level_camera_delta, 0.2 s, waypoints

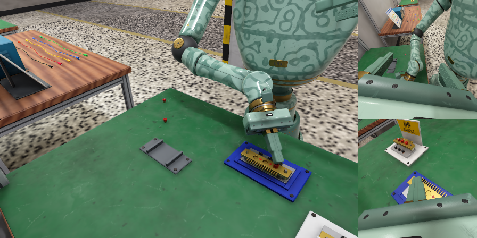R 217 423 411, 9 53 -84, -99 0 -11, 0. L 310 114 518, -68 40 62, 73 30 61, 110. Camera 489, -4 58 82, 100 6 0

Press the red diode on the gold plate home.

R498519501503500500500 L499501498500500500500
